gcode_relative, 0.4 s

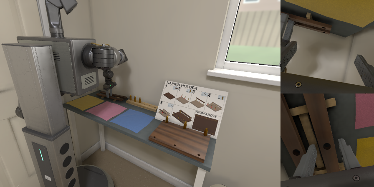R 547 24 35, 0 -1 -100, -100 8 0, 42. L 424 187 115, 85 -15 -50, 14 99 -6, 110. Base. Camera -560 -684 576, 88 31 -37, 35 -94 3

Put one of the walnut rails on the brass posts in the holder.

T1 G91 G1 X-0.4 Y0.0 Z-8.3
